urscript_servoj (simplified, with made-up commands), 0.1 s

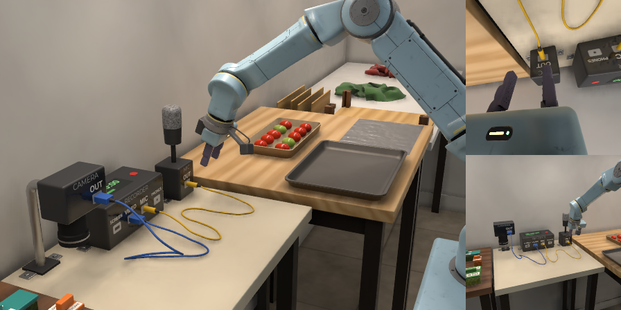R joints 21 43 25 87 -36 40 3, 698 -59 87, 34 0 -94, -1 100 0, 45. Torso joints 503. Base. Camera 103 1030 554, 41 -85 -34, -90 -43 -1
servoj([0.3678, 0.7542, 0.4302, 1.5143, -0.6359, 0.7061, 0.0448])
rq_move(94)
set_torso([0.503])
set_base([0.000, 0.000, 0.0000])

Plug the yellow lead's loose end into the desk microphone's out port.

servoj([0.3949, 0.6862, 0.4455, 1.5893, -0.6162, 0.6989, 0.0415])
rq_move(84)
set_base([0.000, 0.000, 0.0001])
